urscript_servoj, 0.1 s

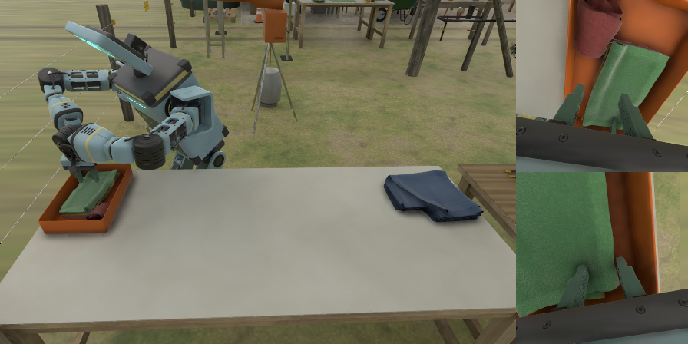R joints 128 21 -121 114 82 -60 46, 430 -73 42, 11 3 -99, 74 -67 7, 41. L joints 120 38 -91 103 102 -86 -67, 477 138 163, -11 -13 -99, 74 -67 1, 50. Torso joints 413. Base. Camera 730 1313 931, -58 -57 -58, -71 71 1
servoj([2.2263, 0.3721, -2.1041, 1.9962, 1.4303, -1.0558, 0.7973]) # right
rq_move(160) # right
servoj([2.0919, 0.6570, -1.5900, 1.7925, 1.7815, -1.5052, -1.1731]) # left
rq_move(139) # left
set_torso([0.413])
set_base([0.000, 0.000, 0.0000])

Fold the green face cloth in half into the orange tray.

servoj([2.2216, 0.3788, -2.1017, 1.9923, 1.4370, -1.0500, 0.7849]) # right
servoj([2.0920, 0.6562, -1.5900, 1.7917, 1.7816, -1.5054, -1.1732]) # left
set_base([0.000, 0.000, -0.0002])
